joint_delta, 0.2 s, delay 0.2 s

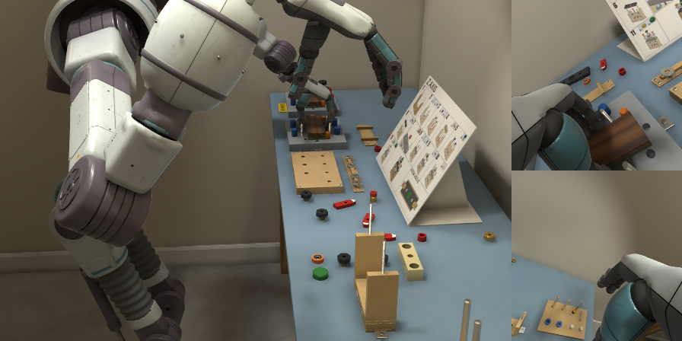R joints 31 71 35 117 70 -111 25, 470 -601 1352, 1 1 -100, 96 -26 1, 119, tips 21 -14 152, 30 130 154, 6 130 155. L joints 63 88 -81 109 45 -28 48, 543 546 853, -1 0 -100, -100 0 1, 53, tips 21 -16 153, 34 -90 155, 9 -90 155. Torso joints 529. Base. Camera 331 -1613 1696, 0 91 -42, 100 -2 -3

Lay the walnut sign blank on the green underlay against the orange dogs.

Rt500500500i500500500m500500500 L500500500500501500500510t500504500i500492500m500492500 B500500500
